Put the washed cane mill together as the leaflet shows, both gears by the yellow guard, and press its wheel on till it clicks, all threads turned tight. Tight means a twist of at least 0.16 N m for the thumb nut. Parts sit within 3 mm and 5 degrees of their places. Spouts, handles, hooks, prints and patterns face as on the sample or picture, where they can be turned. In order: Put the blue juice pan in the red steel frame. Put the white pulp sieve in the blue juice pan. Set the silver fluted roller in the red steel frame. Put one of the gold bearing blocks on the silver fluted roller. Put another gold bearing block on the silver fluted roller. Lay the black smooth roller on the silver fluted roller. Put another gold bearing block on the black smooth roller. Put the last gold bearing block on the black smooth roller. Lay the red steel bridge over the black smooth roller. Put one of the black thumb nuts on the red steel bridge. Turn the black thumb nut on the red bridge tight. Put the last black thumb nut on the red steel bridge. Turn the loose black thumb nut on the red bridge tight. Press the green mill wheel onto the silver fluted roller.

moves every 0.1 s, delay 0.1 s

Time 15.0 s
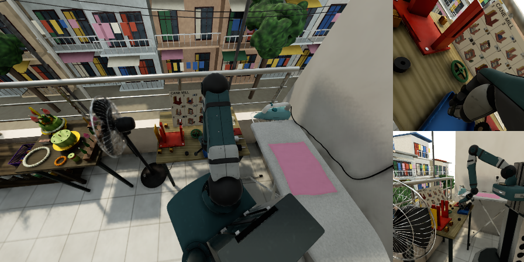C553 R510712375516599505470500595000t515538625i521549625m504551626e514571354 E470553

Rt501506498i500498499m500498499
Rt501505498m500499499
hold
Rt501505499
Rt501501500i500504501m500504501
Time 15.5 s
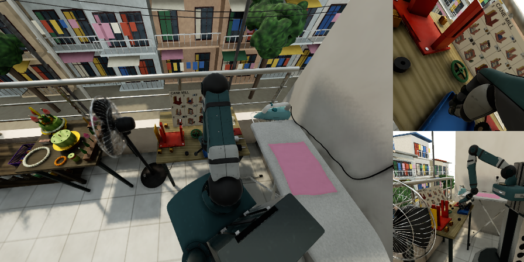C553 R510712375516599505470500595000t514539624i521548625m504549625e514571354 E470553

Rt500476503i502529504m499531504
Rt502441494i502559498m499562496
Rt500433483i501573484m500570483
Rt498456484i499553480m501546482
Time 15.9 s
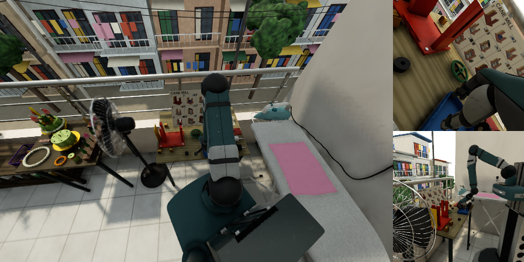C553 R510712375516599505470500595096t516487622i523602626m503608622e514571354 E470553

Rt498477485
Rt501490492i499507494m501508494
Ri500505495
Rt501498498
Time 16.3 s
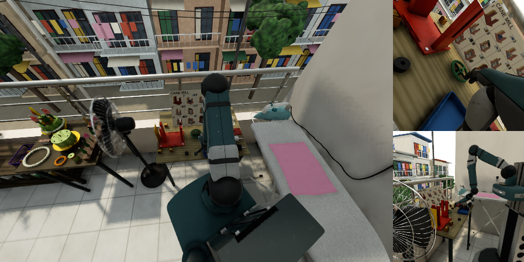C553 R510712375516599505470500595096t515464607i521627609m504630609e514571354 E470553

R501500500t500505504i500495504m500495504
R505499501500501500500t500505505i500496504
R511498501500503500500i500496504m500495504
R519496502500505500500t500503503i500496503m500495504
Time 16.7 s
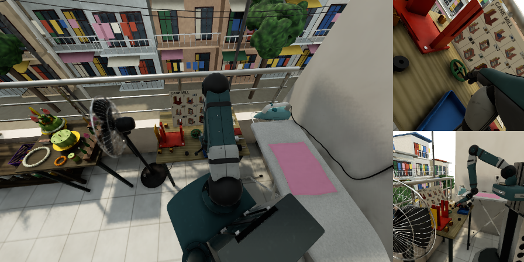C553 R513711376516599505472500596096t515468611i521624612m504625613e516571354 E470553

R524497503500506499500t500503502
R523503502500506499500t500503502m500498502
R518508501500504499500t500501500i500498501m500499500
R509510501t500499499i500500501
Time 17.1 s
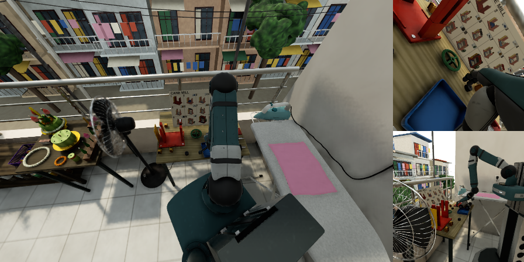C553 R522712376517598503480500598096t515472614i521621614m504622616e522572354 E470553

R503508501500501500500t499500500i500499501m500499501
Rt500505503i500496502m500498501
Rt499500500i500500499m500501500
Rt500500499i500502499
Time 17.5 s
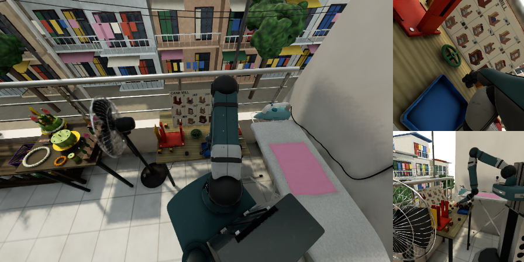C553 R522714377517598503481500598096t515474615i521618616m504620616e523574356 E470553

Rt500499499
R500502500t500501501i500501500m500499501
R500506499t500503502i500496502m500496502
R500510499t500501501i500498501m500499500
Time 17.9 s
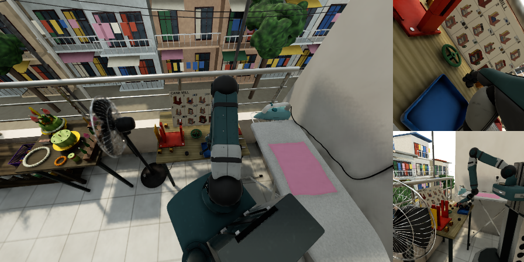C553 R522715376517598503481500598096t515474615i521620615m504620617e523575356 E470553

R500514500t500506503i500496502m500499500
R500515501t500510504i500494502m500498500
R500514500t500512505i500492503m500496501
R500510500t500509503
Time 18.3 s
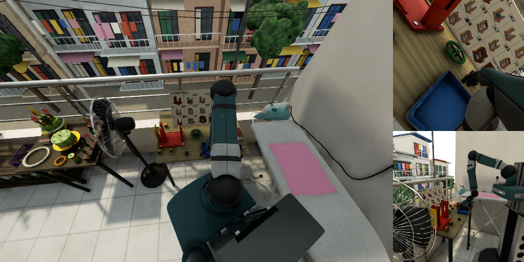C553 R522721376517598503481500598096t515482619i521614617m504617617e523581359 E470553

R500505500t501507503i500496502m500498501
hold
Rt501506502m500499501
Rt501503501i500497502m500500501
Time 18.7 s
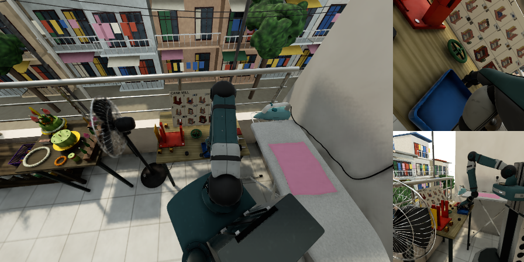C553 R522722377517598503481500598096t515483619i521614618m504616618e523582360 E470553

Rt501500500i500499501m500501500
Rm500501500
Rt501500500i500499501
hold
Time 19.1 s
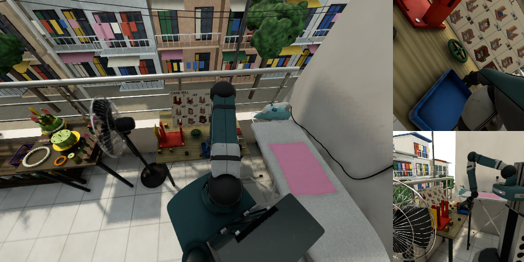C553 R522722377517598503481500598096t515481619i521615618m504616618e523582360 E470553

Ri500500501
hold
Rt500500501
Rm500500501
R499500501500502502500t500501500
R498500502499506505500t500501500
